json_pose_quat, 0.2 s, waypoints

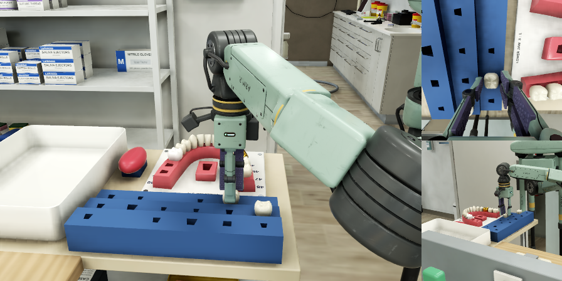R 553 -106 52, 0 0 -100, -26 -96 0, 34. Base. Camera 684 502 402, -14 -91 -38, -99 16 -1
{"arm": {"position": [0.553, -0.106, 0.052], "rotation": [0.000, 0.991, -0.133, 0.000], "gripper": 0.034}, "base": [0.000, 0.000, 0.000]}

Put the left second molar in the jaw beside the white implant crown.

{"arm": {"position": [0.552, -0.108, 0.052]}}
